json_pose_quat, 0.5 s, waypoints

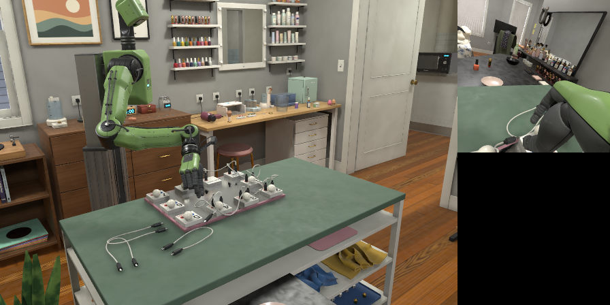R 421 -599 941, 25 -28 -93, -17 -96 24, 12, tips 15 28 124, 15 66 126, 7 44 75, -10 40 66. Base. Camera 563 -1697 1415, -4 96 -29, 100 3 -2
{"arm": {"position": [0.421, -0.599, 0.941], "rotation": [0.133, 0.980, -0.067, 0.135], "gripper": 0.012, "thumb": [0.015, 0.028, 0.124], "index": [0.015, 0.066, 0.126], "middle": [0.007, 0.044, 0.075], "ring": [-0.010, 0.040, 0.066]}, "base": [0.000, 0.000, 0.000]}

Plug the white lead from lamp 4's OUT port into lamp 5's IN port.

{"arm": {"position": [0.441, -0.606, 0.926], "rotation": [0.121, 0.978, 0.159, -0.056], "index": [0.016, 0.066, 0.126], "middle": [0.007, 0.044, 0.074]}}
